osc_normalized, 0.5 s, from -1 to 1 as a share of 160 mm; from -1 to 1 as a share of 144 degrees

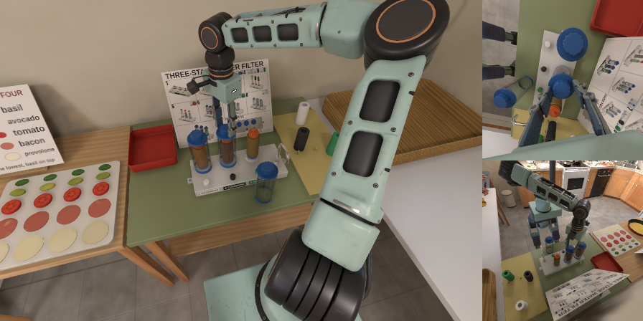R 523 23 220, 0 0 -100, 88 47 0, 49. Base. Head -15 52. Camera -7 115 715, 60 -16 -78, -26 -96 0

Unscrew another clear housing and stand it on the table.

[0.002, -0.003, -0.002, -0.001, 0.000, -0.416, 0.28, 0.000, 0.000, 0.000, 0.000, 0.000]
